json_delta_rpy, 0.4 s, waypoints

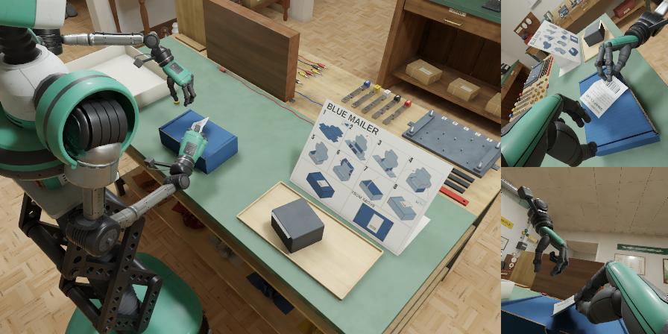R 414 -20 935, 69 59 -42, 55 -4 84, 0, tips 14 38 125, 24 45 124, 6 49 123, -10 43 56, -22 42 51. L 484 110 974, 0 1 -100, -20 98 1, 32, tips 15 -23 125, 24 -70 126, 6 -70 125, -10 -40 66, -21 -39 60. Base. Camera -266 -876 1847, 53 47 -71, 66 -75 0

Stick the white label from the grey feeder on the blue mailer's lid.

{"right": {"position": {"x": 0.1, "y": 0.1, "z": 6.7}, "thumb": {"thumb_x": 4.6, "thumb_y": 12.1, "thumb_z": -4.0}, "index": {"index_x": -2.3, "index_y": -4.2, "index_z": -2.2}, "middle": {"middle_x": 0.0, "middle_y": -4.0, "middle_z": -2.1}, "ring": {"ring_x": -0.1, "ring_y": 0.2, "ring_z": -0.1}, "little": {"little_x": 0.4, "little_y": 0.0, "little_z": -0.1}}, "left": {"position": {"x": 0.0, "y": 0.0, "z": 0.1}, "thumb": {"thumb_x": 0.1, "thumb_y": 0.2, "thumb_z": 0.0}, "index": {"index_x": 0.0, "index_y": -0.2, "index_z": 0.0}, "middle": {"middle_x": -0.1, "middle_y": 0.3, "middle_z": 0.5}, "ring": {"ring_x": 0.2, "ring_y": 0.0, "ring_z": 0.4}, "little": {"little_x": 0.3, "little_y": -0.1, "little_z": 0.4}}, "base": {"forward": -0.1, "left": 0.1, "turn_left": 0.0}}
